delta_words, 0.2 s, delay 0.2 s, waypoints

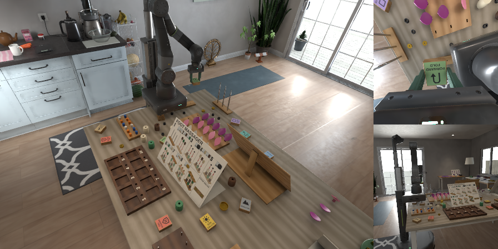R 87 778 1424, 1 100 1, -94 1 -33, 53. Base. Camera 1042, 2 65 76, 100 -3 0

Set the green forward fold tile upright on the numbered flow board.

R left 78 up 52 near 134 tipnear 1 ccw 21 close 11 B500500500
